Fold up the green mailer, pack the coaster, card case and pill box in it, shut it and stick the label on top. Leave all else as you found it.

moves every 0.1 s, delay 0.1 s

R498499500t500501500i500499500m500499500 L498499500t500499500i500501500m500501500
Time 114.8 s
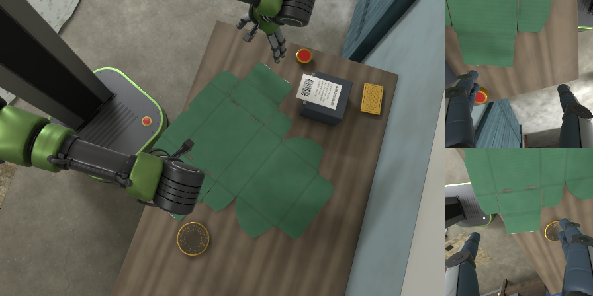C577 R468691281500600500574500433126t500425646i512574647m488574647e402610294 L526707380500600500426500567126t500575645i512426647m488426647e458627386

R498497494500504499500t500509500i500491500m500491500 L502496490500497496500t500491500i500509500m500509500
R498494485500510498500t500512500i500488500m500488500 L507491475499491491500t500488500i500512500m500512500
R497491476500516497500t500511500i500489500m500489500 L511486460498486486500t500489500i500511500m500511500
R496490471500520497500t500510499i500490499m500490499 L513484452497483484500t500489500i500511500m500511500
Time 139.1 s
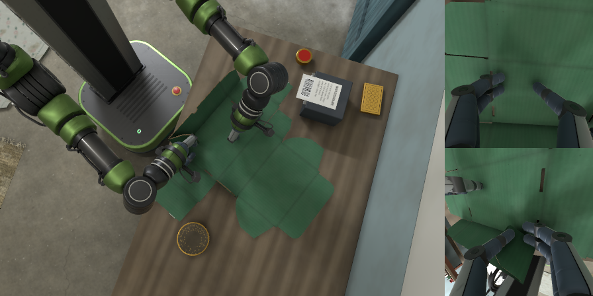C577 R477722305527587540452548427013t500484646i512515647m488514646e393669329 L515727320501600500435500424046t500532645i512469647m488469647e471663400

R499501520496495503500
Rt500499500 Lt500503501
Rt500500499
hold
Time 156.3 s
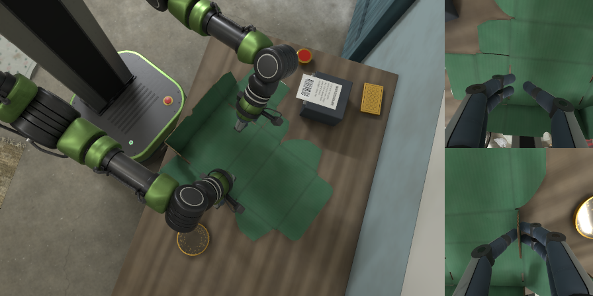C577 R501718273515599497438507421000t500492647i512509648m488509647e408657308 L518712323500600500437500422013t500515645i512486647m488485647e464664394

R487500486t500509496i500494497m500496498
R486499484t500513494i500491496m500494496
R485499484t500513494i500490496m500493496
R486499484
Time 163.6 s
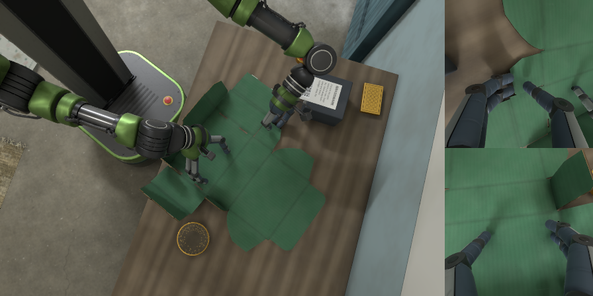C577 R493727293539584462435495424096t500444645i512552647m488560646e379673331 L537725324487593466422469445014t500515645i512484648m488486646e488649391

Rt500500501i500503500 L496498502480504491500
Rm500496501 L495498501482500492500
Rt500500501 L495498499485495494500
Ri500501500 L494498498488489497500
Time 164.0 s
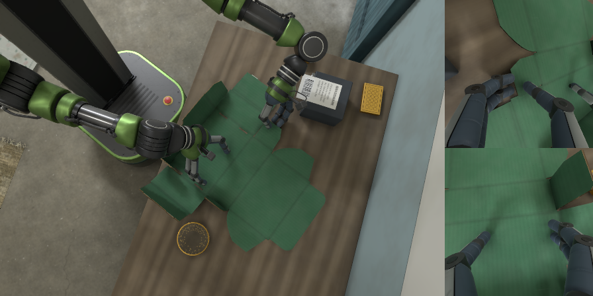C577 R493727293539584462435495424098t500443645i512556647m488560645e379673331 L536724324495585448418466454013t500515645i512485647m488486646e481657397

Rt500499500 L494497496491485500500
Rm500497501 L495498496494488502500i500511496
hold
L497500498498497501500
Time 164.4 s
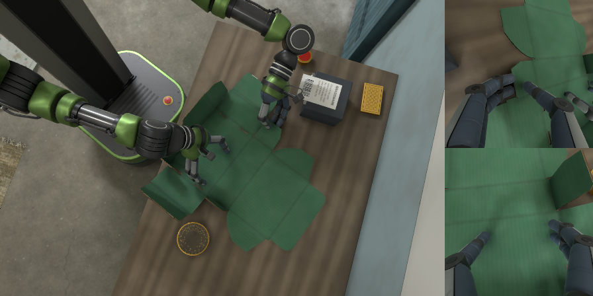C577 R493727293539584462435495424098t500443645i512556647m488560645e379673330 L536723324503580440425463446013t500515645i512485646m488486647e473663402

L497500498
hold
hold
hold
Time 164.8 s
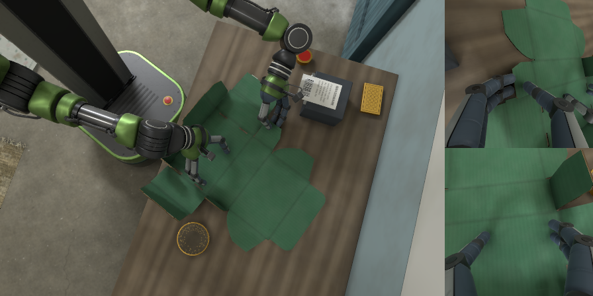C577 R493727293539584462435495424098t500443645i512556647m488560645e379673330 L536723324505579439426462445013t500515645i512486646m488486647e471664403

L497493495500495503500
L495485492499489506500
L491478485499486508500i500509497
L485477479500486510500i500507498
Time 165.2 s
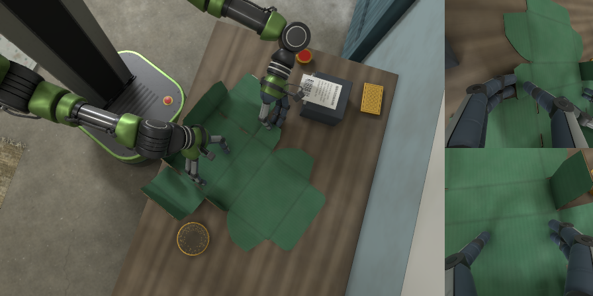C577 R493727293539584462435495424098t500443645i512556647m488560645e379673330 L535720322506579439431459440011t500515645i512489645m488486647e470664404

L480478472501490509500i500505499
L475482468501495507500i500502500
L473489466501498504500i500499501
L471496465i500496502
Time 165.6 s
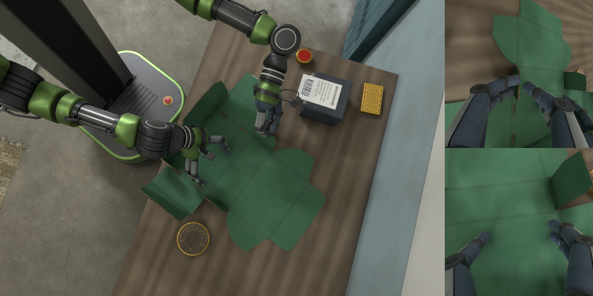C577 R493727293539584462435495424098t500443645i512556647m488559645e379673330 L530714314506580441441455433008t500515645i512494643m488486647e464667403

L472504465i500494502
L474512467i500494502
L478520472i500495502
L482524478i500496501
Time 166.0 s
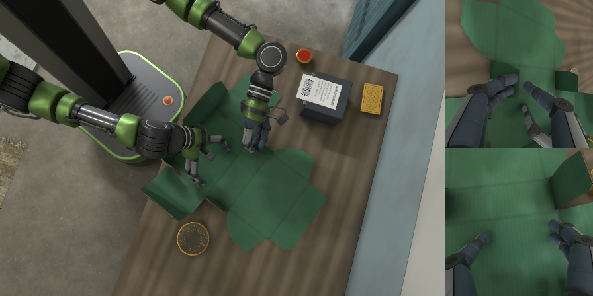C577 R493727293539584462435495424098t500442645i512556647m488559645e379673330 L521715304505581441442454433012t500515645i512489646m488485647e461667401

L488524484
L492521490
L496515494m500501500
hold
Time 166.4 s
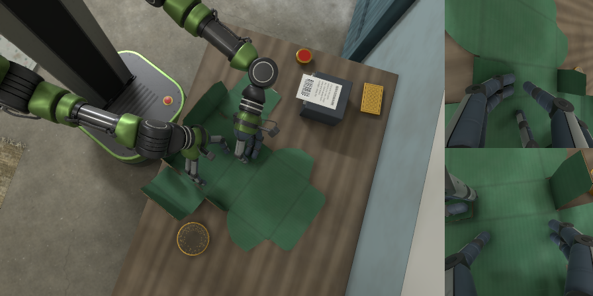C577 R493727293539584462435495424098t500442645i512556647m488559645e379673330 L517722299505580441442454433013t500515645i512486646m488485647e461666398

L498504499
hold
Lm500498501
Lm500497501
L500500501
L505487508501500501500m500496502
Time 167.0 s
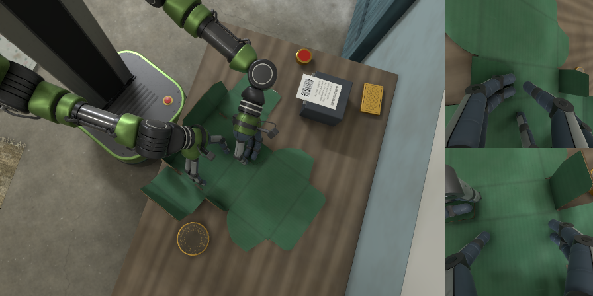C577 R493727293539584462435495424098t500442645i512556647m488559645e379673330 L517723298505580441442454433012t500515645i512486646m488488645e461666397

L511471516503500501500m500496502
L514456523508501501500m500496502
L511452528513502502500
L500458534514501501500m500500499
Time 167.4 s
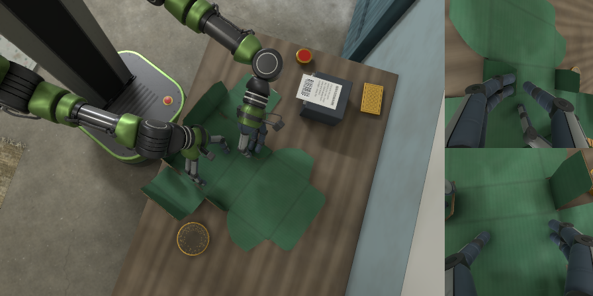C577 R493727293539584462435495424098t500442645i512556647m488559645e379673330 L520714303504583444442457431014t500515645i512486646m488484648e461667399

L487468540512498499500m500502499
L473481547507495497500
L462490552502493495500
L455496555499492493500
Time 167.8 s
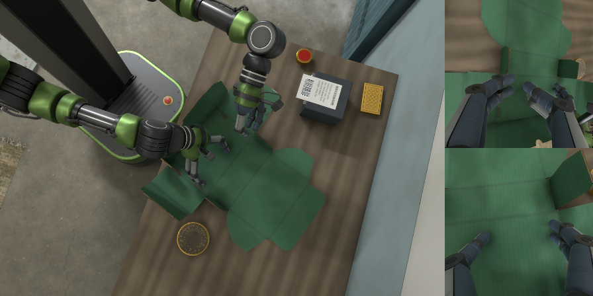C577 R493727293539584462435495424098t500442645i512556647m488559645e379673331 L516704316506589454443466425013t500515645i512485646m488485647e456670404

L452498557498491493500
L452499557498491492500
L452500556497491493500
L455507553498493493500
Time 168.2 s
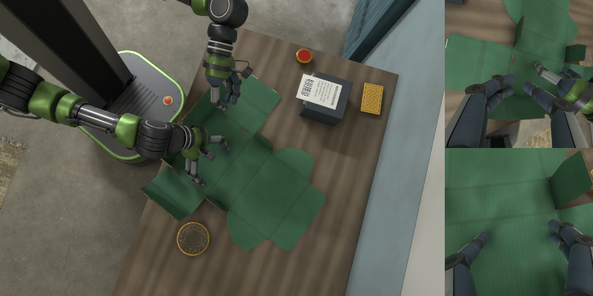C577 R493727293539584462435495424098t500442645i512556647m488559645e379673330 L501704335518587454448468421013t500515645i512485646m488485647e434674421

L458516548498494495500
L466532539499496496500
L475545530
L489551516
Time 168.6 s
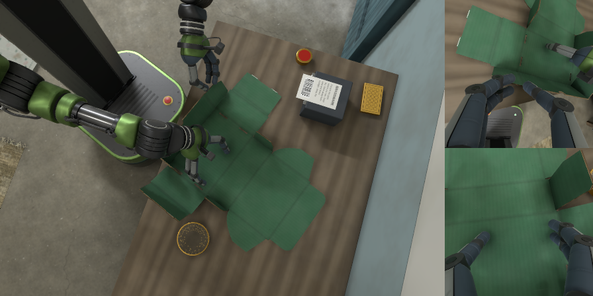C577 R493727293539584461435495424098t500442645i512556647m488559645e379673330 L488709349526584453451470418013t500515645i512485646m488485647e412672435

L504548505500500500500
L519534498499500501500
L530520496498501502500
L535508496497503504500
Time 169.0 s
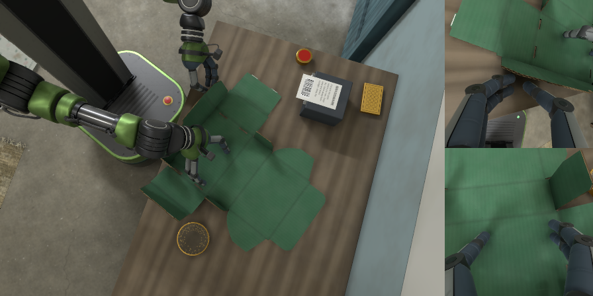C577 R493727293539584461435495424098t500442645i512556647m488559645e379673330 L489723352526584452451469418013t500515645i512485646m488485647e409671436

L536503495497505506500
L533500492496509511500
L530499489496512515500
L525496483498514518500
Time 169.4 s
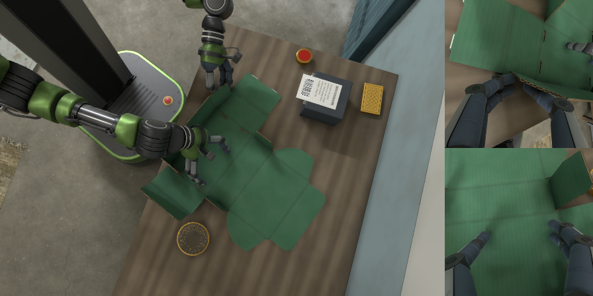C577 R493727293539584461435495424098t500442645i512556647m488559645e379673330 L500724350516584448449462423013t500515645i512486646m488485647e420674428

L521494477501515519500
L515493472504515519500
L508493468507514519500t500501501
L500493465509513517500
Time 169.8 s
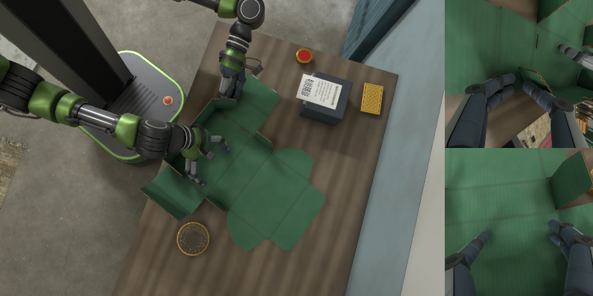C577 R493727293539584462435495424098t500442645i512556647m488559645e379673330 L505723343490585448446451431012t500515645i512486646m488485647e440674419

L492494464510511514500t500502501
L485496466509511510500
L478498471507512507500
L474501478505513503500
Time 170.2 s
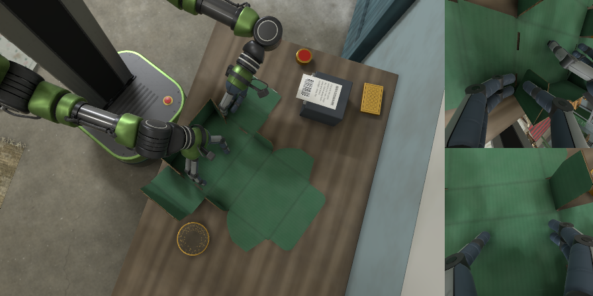C577 R493727293539584462435495424098t500443645i512556647m488559645e379673331 L503721333471586459445450434013t500515646i512486646m488485647e454671410

L471502484504514500500
L471503489504512497500
L473503493504509496500
L481502497503505496500t500501500
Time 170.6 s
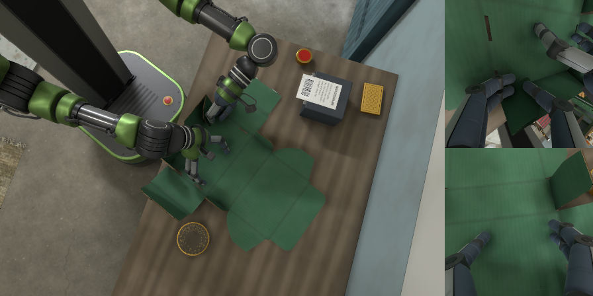C577 R493727293539584462435495424098t500442645i512556647m488559645e379673330 L494722328466588467436453440013t500516646i512486646m488485647e455670406

L489501499502502498500
hold
Lt500499499
hold
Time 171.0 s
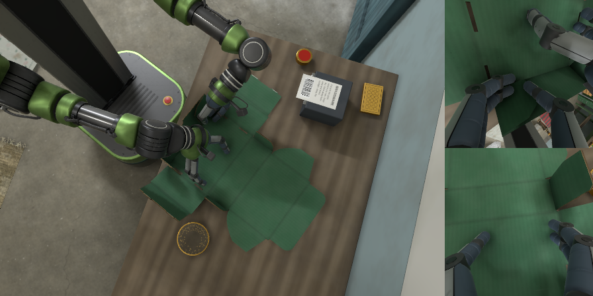C577 R493727293539584462435495424098t500442645i512556647m488559645e379673330 L490722327468590470433456441014t500516646i512486646m488485647e452671406

hold
L511495494498497502500m500501499
L520488490496493504500
L525475489496492504500
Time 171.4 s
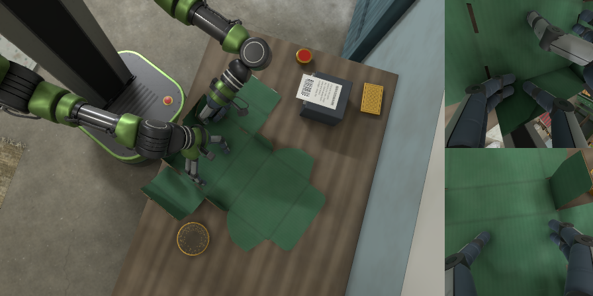C577 R493727293539584462435495424098t500442645i512556647m488559645e379673330 L491722327467589469434455440013t500515645i512486646m488485646e453671406

L522464493497493503500
L518456502499495500500
L516456513501495496500
L518467528504494491500
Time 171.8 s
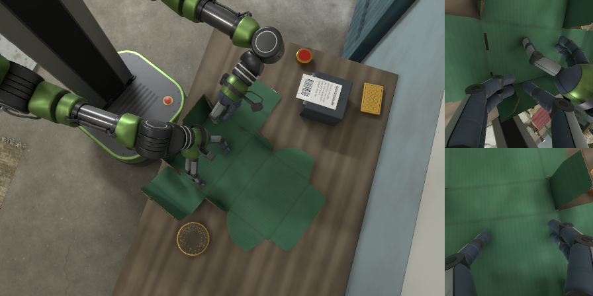C577 R493727293539584462435495424098t500442645i512556647m488559645e379673330 L498710325467587464440452437013t500515645i512486646m488486646e457669405

L522482540507493486500
L530496546508493486500
L537505547508495487500
L547511543507497490500
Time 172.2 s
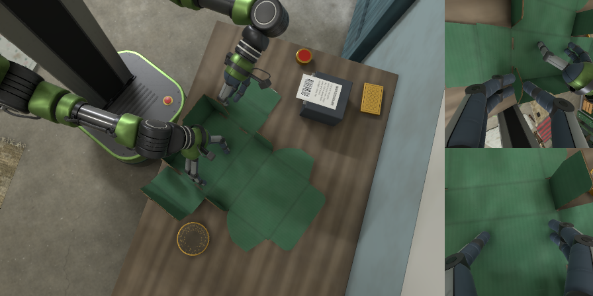C577 R493727293539584462435495424098t500442645i512556647m488559645e379673330 L506705337482593468439464430013t500515645i512486646m488486646e453671409

L552516540506499493500
L555520536505500496500
L552525533505502498500
L541533528505505500500
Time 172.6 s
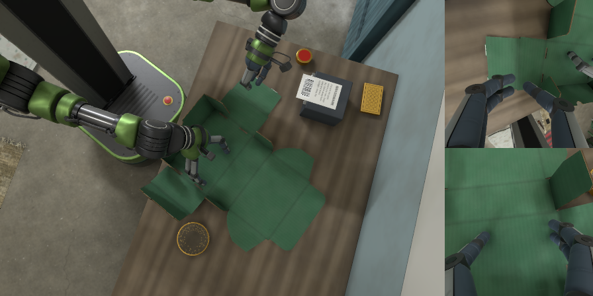C577 R493727293539584462435495424098t500442645i512556647m488559645e379673330 L523710350490596473438473427013t500515645i512486646m488486646e459670411

L529540521505508501500
L516540513504509502500
L507535506504508501500
L501526500502507501500
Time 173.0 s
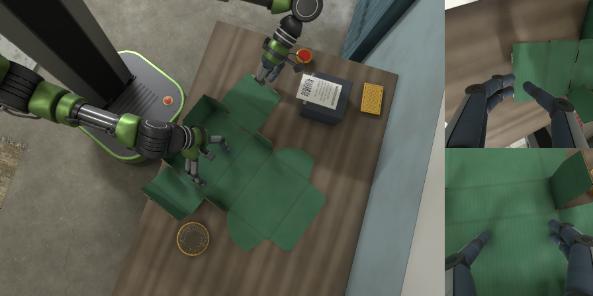C577 R493727293539584462435495424098t500442645i512556647m488559645e379673330 L532722357486597479432475431013t500515645i512486646m488486646e470665409

L496518495502505500500
L494509492501505500500
L492504490
L493502492500503500500m500499501
